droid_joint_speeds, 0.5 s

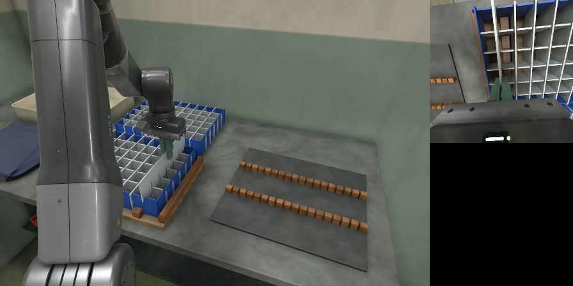R joints -24 38 91 -1 50 24, 520 130 123, 0 -1 -100, 0 100 -1, 2. Torso joints 485. Base. Camera -76 -238 630, 78 29 -56, 35 -94 0

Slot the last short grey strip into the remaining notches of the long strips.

[0.00, 0.05, 0.03, 0.01, -0.08, -0.01, 1.00, 0.000, 0.000, 0.000, 0.000]
